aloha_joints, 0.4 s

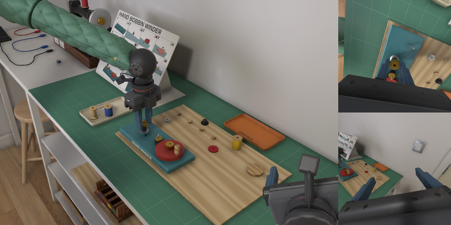R joints 13 56 20 138 -114 60 -10, 626 -396 300, 89 42 -17, 45 -79 43, 110. L joints 120 40 -123 112 -73 71 153, 715 160 82, 0 0 -100, 100 1 0, 28. Torso joints 500. Camera 129 -547 716, 59 60 -54, 71 -70 1
[2.095, 0.698, -2.145, 1.956, -1.277, 1.234, 2.674, 0.26, 0.230, 0.970, 0.356, 2.410, -1.987, 1.045, -0.175, 1.00, 0.500]

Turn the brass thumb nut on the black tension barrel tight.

[2.039, 0.724, -2.068, 1.956, -1.316, 1.288, 1.886, 0.13, 0.233, 0.971, 0.355, 2.410, -1.986, 1.046, -0.174, 1.00, 0.499]
